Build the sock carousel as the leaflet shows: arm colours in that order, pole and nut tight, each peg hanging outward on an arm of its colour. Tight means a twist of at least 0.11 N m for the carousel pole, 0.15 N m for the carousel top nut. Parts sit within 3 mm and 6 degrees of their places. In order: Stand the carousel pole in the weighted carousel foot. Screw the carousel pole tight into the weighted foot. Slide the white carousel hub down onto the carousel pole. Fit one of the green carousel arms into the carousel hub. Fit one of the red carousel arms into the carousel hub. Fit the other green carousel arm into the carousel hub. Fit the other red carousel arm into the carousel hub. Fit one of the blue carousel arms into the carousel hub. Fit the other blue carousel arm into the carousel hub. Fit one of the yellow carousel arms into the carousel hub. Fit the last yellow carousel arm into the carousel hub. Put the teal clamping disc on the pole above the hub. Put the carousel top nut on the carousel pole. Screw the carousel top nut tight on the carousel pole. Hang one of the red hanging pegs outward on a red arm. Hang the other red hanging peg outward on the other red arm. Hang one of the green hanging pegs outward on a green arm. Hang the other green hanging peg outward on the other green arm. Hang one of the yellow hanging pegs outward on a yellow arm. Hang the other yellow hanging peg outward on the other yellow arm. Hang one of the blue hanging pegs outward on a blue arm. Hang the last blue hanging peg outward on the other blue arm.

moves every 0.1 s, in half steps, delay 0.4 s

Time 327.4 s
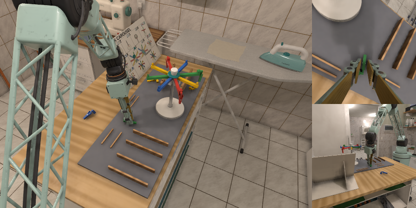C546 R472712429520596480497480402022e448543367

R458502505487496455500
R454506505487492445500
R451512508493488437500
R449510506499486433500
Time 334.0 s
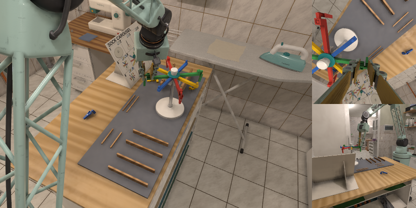C546 R494654445493594534402500481027e463514322

R500504500500500500514
R500504500500500500513
hold
hold
hold
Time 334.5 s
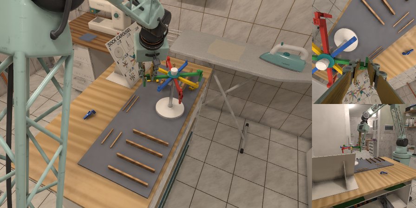C546 R494654445494594534402500481027e463514322

hold
hold
hold
R498468499501492496500
R493440502502484491500
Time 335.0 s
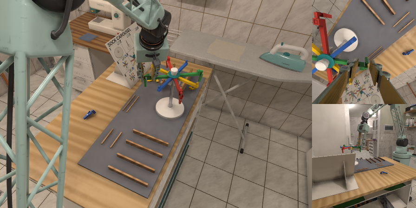C546 R494655445494594534402500481040e463515322

R482444524504470485500
R474478556503458480500
R472510582502448474500
R472522592504442472500
R480540601500440474500
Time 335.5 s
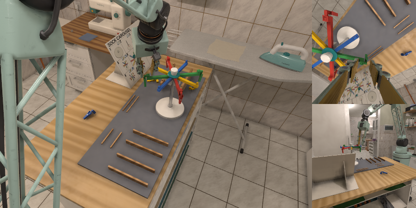C546 R494648445495594534403503476040e462513319

R490556604497438475500
R499576606496440476500
R507586599496442476500
R516594593494444478500
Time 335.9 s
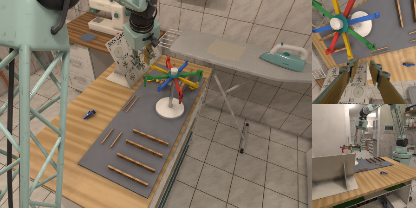C546 R487648463499594534425521437040e459517329

R522596586493448479500
R529600580493450482500
R533604578493450482500
R535602570496458482500
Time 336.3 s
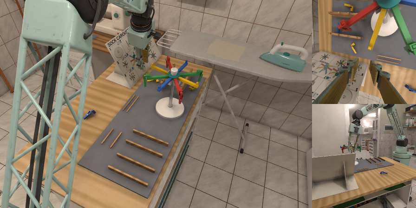C546 R488664485501596527465525410040e461533354

R535596560499464484500
R529586545501476488500
R524578531502488494500
R511548516
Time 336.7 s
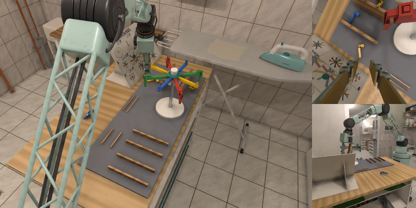C546 R494686502504598519505519402040e465556377

R506516505
hold
hold
R500502500501500498500
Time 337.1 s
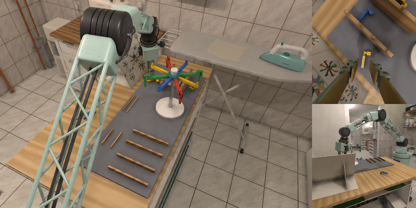C546 R499703511507598517522515404040e468574390

hold
R500500500500500500486
hold
hold
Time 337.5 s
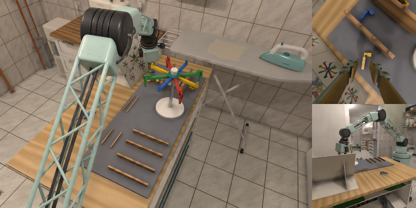C546 R499704511508598519521517404040e468574390

hold
R502510501
R501528506
R501540508
